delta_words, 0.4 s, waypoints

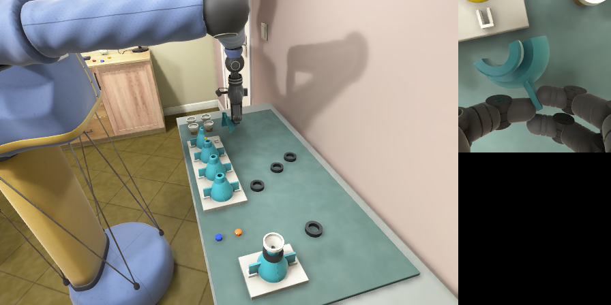R 1 574 1065, -1 100 2, 0 -2 100, 0, tips 0 -10 158, 15 11 161, -15 3 157. Base. Camera 668, -3 58 82, 100 6 0

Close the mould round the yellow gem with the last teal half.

R left 65 down 9 near 61 cw 16 tipleft 2t500509494i500488494m500499498 B500500500
